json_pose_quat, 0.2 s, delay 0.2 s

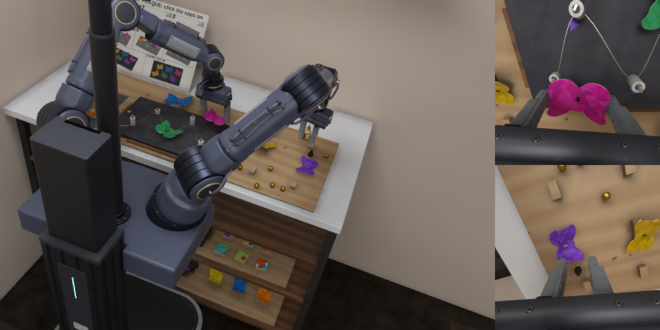R 474 -399 980, 0 0 -100, 22 98 0, 29. L 490 -79 936, 6 -14 -99, 18 97 -13, 80. Base. Camera -795 -530 1905, 74 18 -65, 34 -93 13
{"right": {"position": [0.474, -0.399, 0.980], "rotation": [0.001, 0.109, 0.994, 0.002], "gripper": 0.029}, "left": {"position": [0.490, -0.079, 0.936], "rotation": [0.036, 0.090, 0.993, -0.068], "gripper": 0.080}, "base": [0.000, 0.000, 0.000]}

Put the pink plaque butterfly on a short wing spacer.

{"left": {"position": [0.473, -0.123, 0.917], "rotation": [0.042, 0.134, 0.987, -0.075], "gripper": 0.078}}
